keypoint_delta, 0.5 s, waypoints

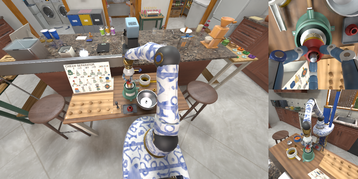R -43 602 541, 0 100 0, -50 0 -86, 30, tips 0 -22 147, 20 12 147, -21 12 147. Base. Head -6 54. Camera 800, 0 81 59, 100 0 0

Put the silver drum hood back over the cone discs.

R531449508522501536477499459t500474500i521512500m479512500 B500500500
